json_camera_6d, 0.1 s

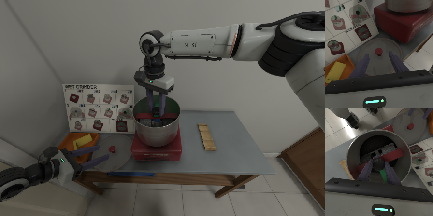R -26 11 479, 0 75 66, -84 -36 41, 42. L -296 216 523, 45 5 89, 82 39 -43, 70. Base. Camera 579, 0 -75 -66
{"right": {"position": [-0.026, 0.011, 0.479], "rotation": [-0.548, 0.554, -0.627, -0.836, -0.361, 0.412], "gripper": 0.042}, "left": {"position": [-0.296, 0.216, 0.523], "rotation": [0.364, -0.922, -0.136, 0.815, 0.385, -0.432], "gripper": 0.070}, "base": [0.000, 0.000, 0.000]}

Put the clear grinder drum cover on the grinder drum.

{"right": {"position": [-0.026, 0.011, 0.479], "rotation": [-0.868, 0.326, -0.374, -0.497, -0.575, 0.650], "gripper": 0.032}, "left": {"position": [-0.296, 0.216, 0.523], "rotation": [0.364, -0.921, -0.136, 0.815, 0.386, -0.432], "gripper": 0.070}, "base": [0.000, 0.000, 0.000]}
